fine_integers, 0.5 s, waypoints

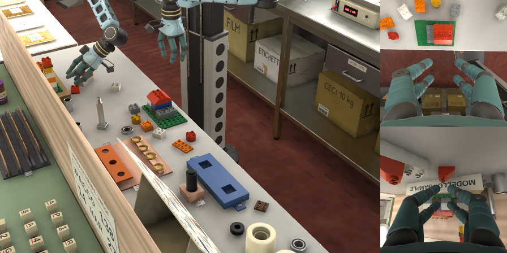R 569 2 61, 64 -41 -65, 54 84 0, 12, tips 19 -14 131, 19 15 131, -19 14 131, -19 -15 131. L 380 340 195, 0 0 -100, -25 -97 0, 40, tips 19 28 131, 19 -28 131, -19 -28 131, -19 28 131. Base. Camera 1332 1410 899, -57 -59 -57, -71 70 -2
56872,182,6123,6444,21982,-2989,1221,1898,-1379,13139,1857,1461,13118,-1857,1448,13111,-1857,-1472,13128,38031,34035,19511,31139,-3946,-39,3954,1869,2766,13102,1857,-2808,13132,-1857,-2757,13105,-1857,2781,13102,0,0,0

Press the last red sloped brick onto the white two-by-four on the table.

57586,-177,4289,6440,21969,-2977,1221,1898,-1396,13145,1857,1452,13122,-1857,1480,13142,-1857,-1427,13089,38044,34033,19508,31123,-3946,-42,3931,1874,2761,13106,1857,-2781,13130,-1857,-2765,13099,-1857,2745,13043,9,16,0
